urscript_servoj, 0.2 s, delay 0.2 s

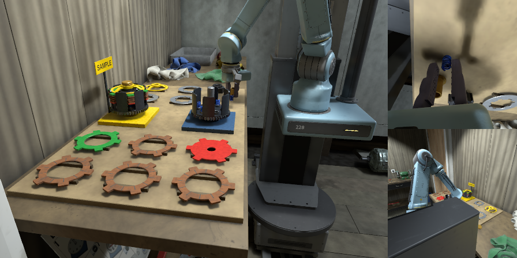R joints 28 28 -52 136 33 39 26, 175 -320 35, 0 1 -100, 50 -87 0, 22. Torso joints 425. Base. Camera 1194 -283 343, -90 -15 -41, -17 99 0
servoj([0.4960, 0.4906, -0.8998, 2.3740, 0.5697, 0.6782, 0.4526])
rq_move(178)
set_torso([0.425])
set_base([0.000, 0.000, 0.0000])

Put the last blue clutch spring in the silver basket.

servoj([0.4937, 0.4907, -0.9001, 2.3742, 0.5699, 0.6783, 0.4546])
rq_move(217)
